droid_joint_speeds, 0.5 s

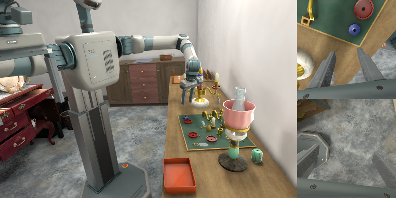R joints 107 76 -77 112 -75 115 -140, 454 -479 441, 0 0 -100, 0 -100 0, 128. L joints 86 64 -108 118 85 -84 32, 437 391 117, -22 10 -97, -38 -93 -1, 52. Torso joints 790. Base. Camera 928 -608 594, -59 72 -37, 79 60 -9

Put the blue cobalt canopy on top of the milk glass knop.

[0.00, 0.00, 0.00, 0.00, 0.00, 0.00, 0.00, 0.00, -0.14, -0.15, 0.00, -0.10, -0.08, 0.09, 0.08, 0.60, 0.000, 0.000, 0.000, 0.000]
